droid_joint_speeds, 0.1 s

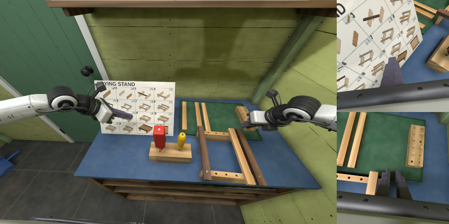R joints 93 68 -107 108 -115 56 49, 539 -354 908, 46 -1 -89, -1 -100 0, 16. L joints 82 73 -92 117 -100 43 5, 510 232 953, 48 -41 -77, -65 -76 0, 0. Torso joints 388. Base. Head 5 45. Camera 151 7 1360, 71 6 -71, 9 -100 0

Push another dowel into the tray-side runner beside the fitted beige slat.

[-0.02, -0.35, -0.01, -0.92, 0.46, -0.31, -0.64, 0.87, 0.02, 0.01, 0.01, 0.01, 0.02, 0.02, 0.00, 1.00, -0.009, 0.000, 0.000, 0.00, 0.00, 0.00]
